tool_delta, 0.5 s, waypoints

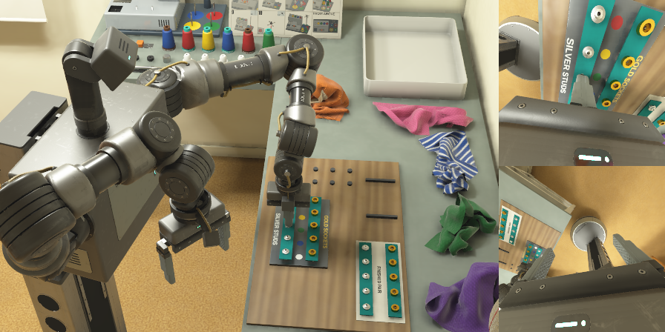R -122 996 878, 0 100 0, -77 0 -64, 110. L 65 1401 1366, 1 100 0, 99 -1 -11, 0. Base. Camera 1452, -2 66 75, 100 3 0

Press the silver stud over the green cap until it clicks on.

R500500500500500499500 L500499513501500500501 B500500500
